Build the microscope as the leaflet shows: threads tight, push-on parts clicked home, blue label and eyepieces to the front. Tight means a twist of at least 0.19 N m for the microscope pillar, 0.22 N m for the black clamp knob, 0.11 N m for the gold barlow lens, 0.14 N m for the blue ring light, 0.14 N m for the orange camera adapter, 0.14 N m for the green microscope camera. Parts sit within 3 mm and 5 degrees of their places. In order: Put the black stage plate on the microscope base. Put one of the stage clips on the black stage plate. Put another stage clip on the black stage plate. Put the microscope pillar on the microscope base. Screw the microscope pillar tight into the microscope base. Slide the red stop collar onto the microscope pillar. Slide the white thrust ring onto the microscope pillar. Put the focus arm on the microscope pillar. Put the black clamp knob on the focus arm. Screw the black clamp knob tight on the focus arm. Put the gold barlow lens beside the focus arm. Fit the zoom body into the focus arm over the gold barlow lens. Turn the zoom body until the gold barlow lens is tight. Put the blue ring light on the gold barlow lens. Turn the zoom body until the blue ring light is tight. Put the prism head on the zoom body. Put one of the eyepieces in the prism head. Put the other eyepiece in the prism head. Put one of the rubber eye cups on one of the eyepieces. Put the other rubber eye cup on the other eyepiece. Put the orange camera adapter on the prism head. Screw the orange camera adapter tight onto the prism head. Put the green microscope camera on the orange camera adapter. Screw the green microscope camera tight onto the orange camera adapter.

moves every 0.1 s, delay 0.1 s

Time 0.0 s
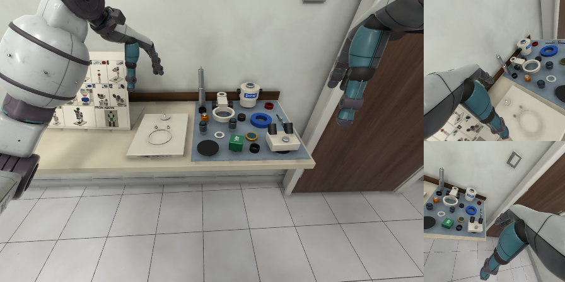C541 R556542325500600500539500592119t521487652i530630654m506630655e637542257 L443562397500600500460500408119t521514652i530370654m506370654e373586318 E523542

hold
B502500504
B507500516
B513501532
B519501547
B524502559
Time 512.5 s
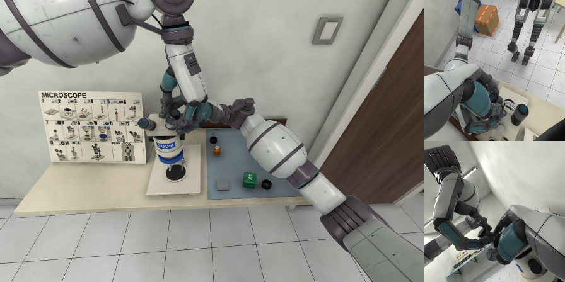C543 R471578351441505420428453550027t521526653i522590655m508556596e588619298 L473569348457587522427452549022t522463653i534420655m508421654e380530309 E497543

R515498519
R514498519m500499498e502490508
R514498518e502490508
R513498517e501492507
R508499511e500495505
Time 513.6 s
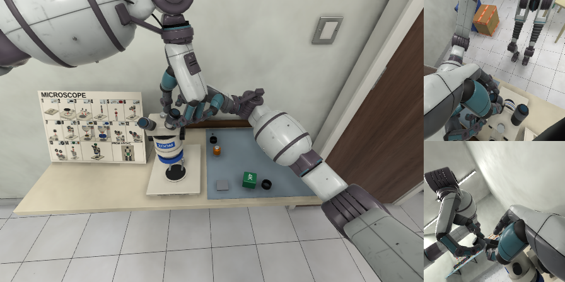C543 R480576363441505420428453550026t521526653i522590655m509554593e588613303 L473569348457587522427452549022t522463653i534420655m508421654e380530309 E497543

L500496495504504498500t501483495i498511497e494494495
L500495493506506497500e490498493
L497496491508508495500e486502490
L495497490509511494500e480505486
L493498490511512494500e477506483
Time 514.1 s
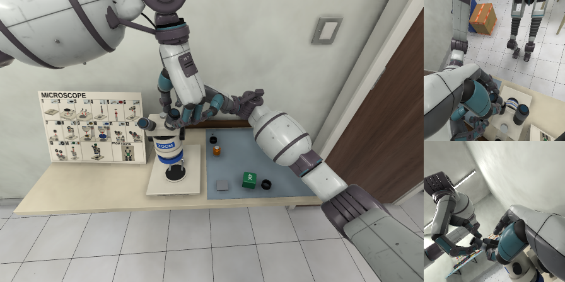C543 R480577363441505420428453550026t521526653i522590655m509554593e588613303 L473567345464587534429451551022t522463653i534420655m508421654e375529306 E497543

L492501490512513493500e475509480
L492503492512513493500e473512478
L492504493512513493500e475511477
L493505494511513494500
L493505496510512494500
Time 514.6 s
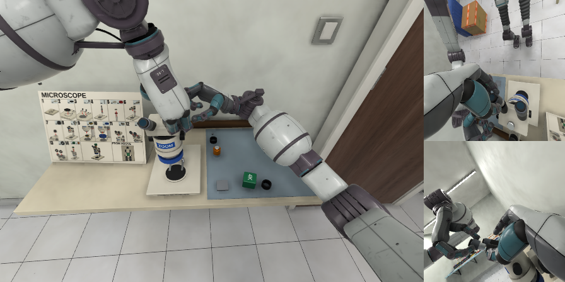C543 R480577363441505420428453550026t521526653i522590655m509554593e588613303 L470568342485580559436447555022t522463653i534420655m508421654e362534295 E497543

L494505497509510495500
L495504498507508496500
L497502499504505498500
L499501500502502499500
hold
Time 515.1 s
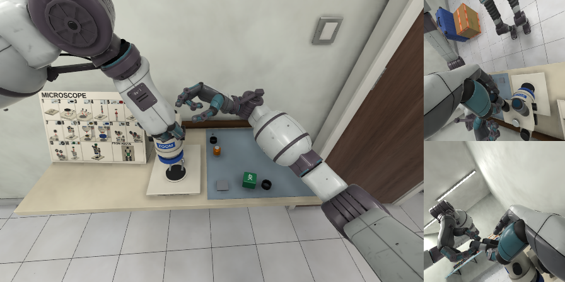C543 R480577363441505420428453550026t521526653i522590655m509554593e588613303 L469569341502570571441444558022t522463653i534420655m508421654e353540286 E497543

hold
hold
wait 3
L500499499i497512496m501506497
hold
hold
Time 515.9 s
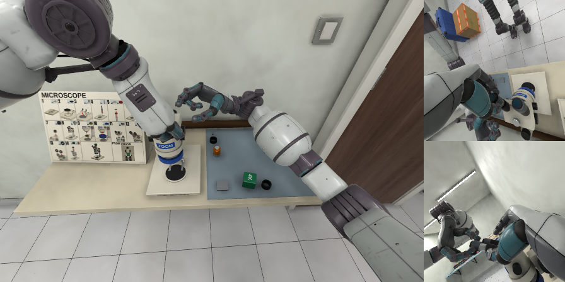C543 R480577363441505420428453550026t521526653i522590655m509554593e588613303 L468569341503570571441443558022t522463653i534420654m509421654e353540285 E497543

hold
L501501501499499501500
L501502502498499501500
L501502502
L500502502
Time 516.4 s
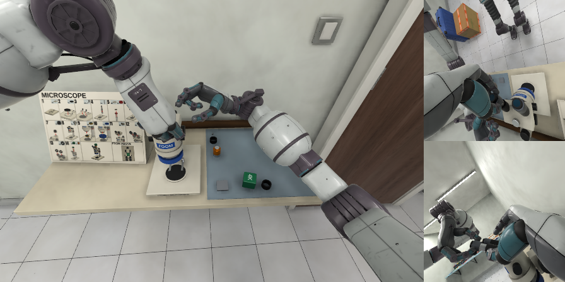C543 R480577363441505420428453550026t521526653i522590655m509554593e588613303 L469570341501571570441444558022t522463653i534420654m509421654e354540286 E497543

L500502502
L500502502
L500502502
L500503502m500505499
hold
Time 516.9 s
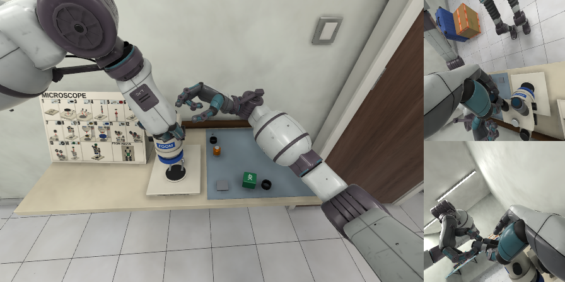C543 R480577363441505420428453550026t521526653i522590655m509554593e588613303 L469571343501571570441444558022t521464653i534420654m509421654e354540286 E497543

hold
hold
L500502502
L500504504
L500505505
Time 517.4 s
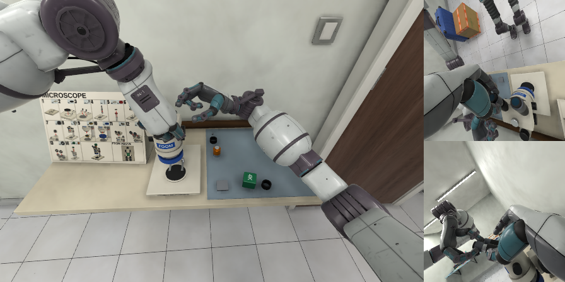C543 R480577363441505420428453550026t521526653i522590655m509554593e588613303 L469572343501571570441444558022t521463653i534420654m509420654e354541287 E497543

L500505505
L500505504
L500504503
L500503502
L500503502
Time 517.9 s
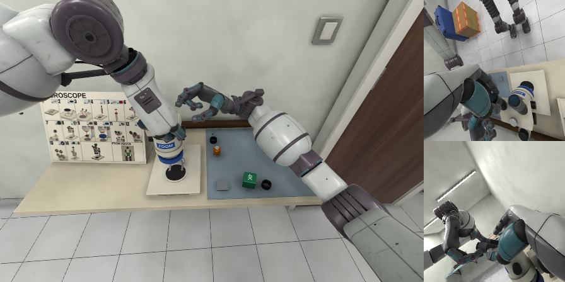C543 R480577363441505420428453550026t521526653i522590655m509554593e588613303 L469574345501571570441444558022t521463653i534420654m509420654e354542287 E497543

hold
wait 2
Rt500499501i500502500m500500501
Rt500491502i501512501m499501510
Rt500477502i504523502m498516540
Rt501471500i508532499m498550556
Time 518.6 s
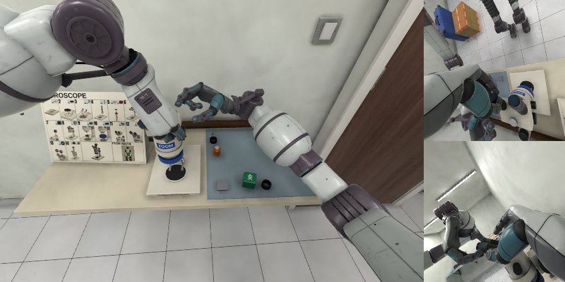C543 R480577363441505420428453550031t521523654i523594656m508554596e588614303 L469574346501571570441444558022t521463653i534420654m509420654e354543287 E497543

Rt501472497i508525497m501565546 Lt503483495
Rt500482497i507515497m502552519
Rm502530502
Rm501514499
hold
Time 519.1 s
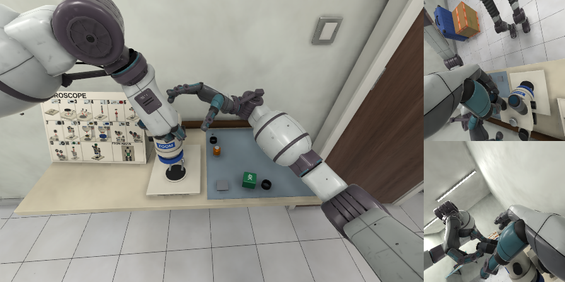C543 R480577363441505420428453550119t521487652i533630654m508623655e588614303 L469574346501571570441444558022t521463653i534420654m509420654e354543287 E497543

R503494490503500498500t500503501i500497501m501494500 Lt502491498i499506498m500503499
R509484472509499494500t500506501i500493501m500488500 L500501501t500500501i500501500m500501500
R515476462514499492500t500509501i500491501m500488500 Lt500501500i500499500m500499500
R517475464516498491500t500510501i500490500m500490500e537478498 L500500500
R517478478516498490500t500510500i500491500m500491500 L500494495t500500499i500499500m500499500
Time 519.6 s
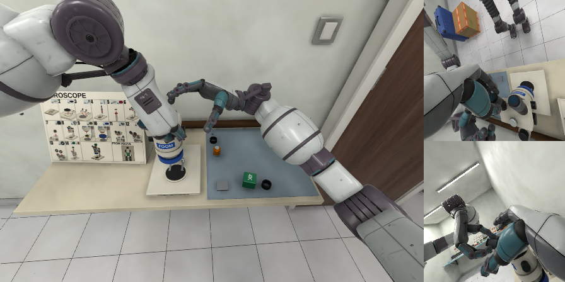C543 R483571353442519420424452544107t521493653i533622655m509619655e597611301 L469574345501571570441444558025t521465654i534419654m509420655e354543287 E497543

R517483499516498490500t500510500i501490500m500490500 L500484485500499500500t500500499i500499500m500499500
R516492519516498491500t500510500i501490500m500490500 L498479481497496499500t500505500i500495500m500495500e498486497
R515502534515498491500t500510500i500490500m500489500 L496480485493491497500t500509500i500490500m500490500e496487496
R512513541515498490500t500510500i500490500m500489500 L494485492490487496500t500511501i499487500m500489500e497491497
R509522541516498490500t500509500i500490500m500495500 L492489497489485495500t500511500i500489500m500490500e498495497
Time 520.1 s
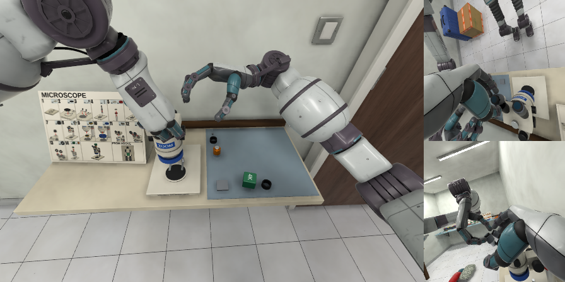C543 R492567356451550429415456528075t521509654i534606655m509603655e604595308 L468566339498574567436448556036t521470653i534413655m509413655e353538286 E497543

R506530537516498490500t500509500i500496500m500496500 L492492499488485495500t500511500i500490500m500490500e496497496
R503535534516498490500t500502500i500496500 L492493499489485495500t500511500i500491500m500490500
R502537532517498490500t500502500 L492493499489485495500t501511500i500490500m500489500
R501539531517499490500m500499500e489487511 L492493500489486495500t501511500i500490500m500489500
R501540531516499490500t500507499i500496499m500497499e490488509 L492494501489486495500t500511500i500490500m500489500
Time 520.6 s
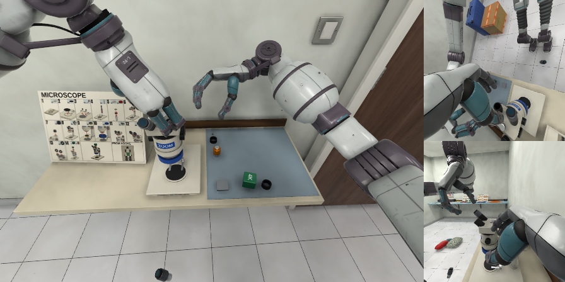C543 R496584376464576446407466513057t521518654i534596655m509595655e596586316 L463562336489587548418465545071t521487653i534395655m509396655e352536284 E497543

R501540531516499490500t500502500i500499500m500501500 L492494500489485495500t500511500i500490500m500490500
R501541531516499490500m500501500 L491494500489485495500t500508500m500493500
R501541531516498490500t500498500 L491493500489486495500
R501541530517498490500 L491494500490486495500
R500541530517499490500e490497505 L491495500490485495500
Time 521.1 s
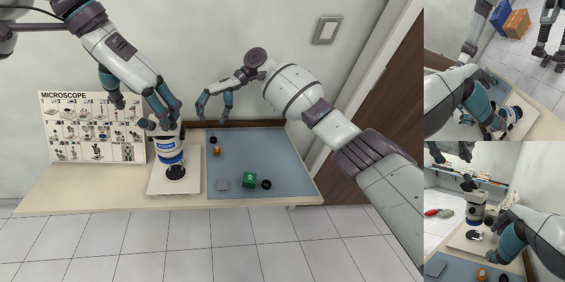C543 R498607394481593469402481502053t521521653i534595655m509595654e589582321 L459559336488596526405481526099t521502653i534382655m509382655e350536281 E497543

R501541530516499490500e489497505 L491495500489485495500
R500541530516499491500e487500504 L491495501489485495500
R500542525514499492500e489505501 L491496501489486495500
R500542516510499495500e491510499 L490497501490486494500
R499532508506500497500 L489497501490485494500
